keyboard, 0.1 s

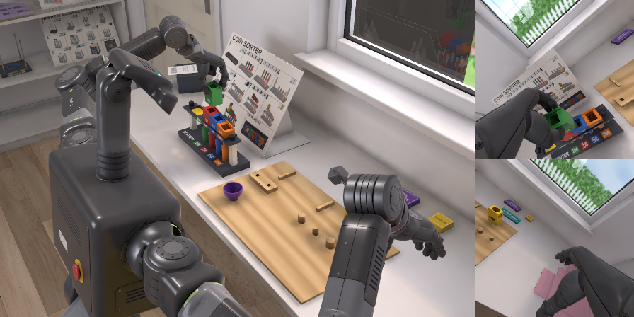R 269 711 740, 0 100 0, 85 0 53, 96, tips 15 -12 123, 21 106 124, 4 106 125, -13 107 122, -28 104 102. L -95 740 1508, 0 100 0, -84 0 -54, 30, tips 15 -23 124, 23 -68 125, 6 -68 125, -10 -43 56, -22 -42 51. Base. Camera 985, -2 55 84, 100 3 0

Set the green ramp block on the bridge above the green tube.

L> a10 f1 w18 x15
